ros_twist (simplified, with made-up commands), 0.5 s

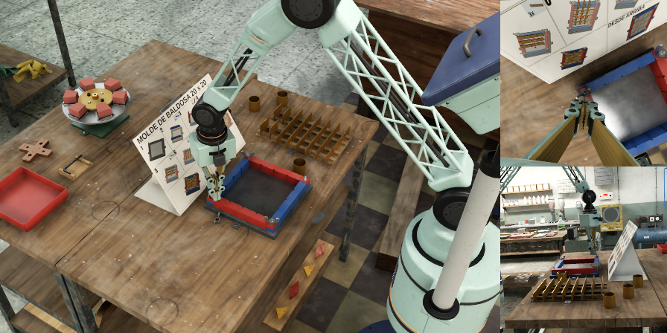R 727 133 89, 1 -1 -100, -56 -83 0, 0. Base. Camera -55 1171 1403, 39 -62 -68, -85 -53 0

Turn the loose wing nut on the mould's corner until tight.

twist: {linear: {x: 0.094, y: -0.036, z: 0.001}, angular: {x: 0.00, y: 0.00, z: 0.00}}
gripper: {position: 0.000}
cmd_vel: {linear: {x: 0.000, y: 0.000}, angular: {z: 0.002}}
